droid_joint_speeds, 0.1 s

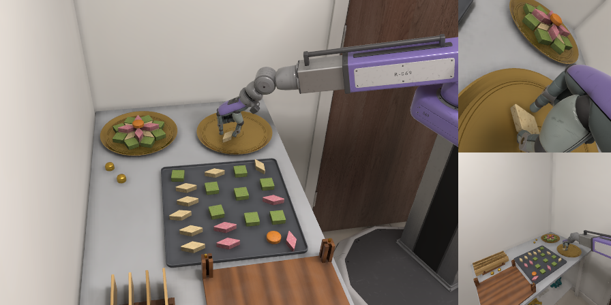R joints 41 76 110 -1 -39 2, 577 -437 851, 1 0 -100, 74 -67 0, 11, tips 15 25 122, 15 69 123, 7 33 70, -7 29 65, -17 31 57. Torso joints 696. Camera 1209 662 1753, -40 -68 -61, -87 49 2

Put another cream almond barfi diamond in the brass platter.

[-0.20, 0.15, -0.013, -0.34, -0.17, 0.55, 0.85, 0.009, -0.018, 0.000, 0.000, 0.000, 0.000, 0.000, 0.000, 0.030, 0.001, 0.010, 0.030, 0.001, -0.010, 0.030, 0.000]
